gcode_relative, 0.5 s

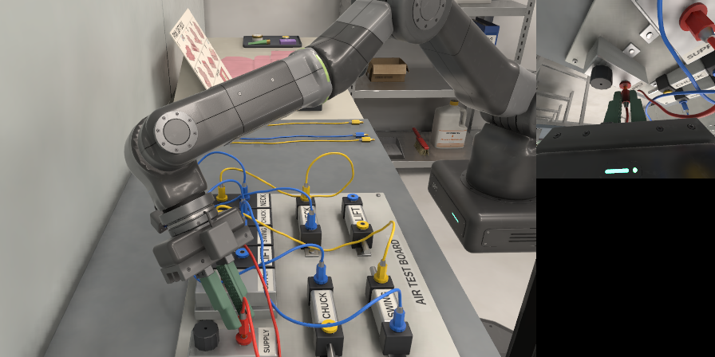R 597 435 92, -41 40 -82, -69 -72 0, 13. Base. Camera 571 898 524, -2 -88 -47, -100 2 0

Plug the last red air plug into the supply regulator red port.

G91 G1 X-0.7 Y-0.4 Z-20.4 A0.0 B0.0 C0.0 S0.5
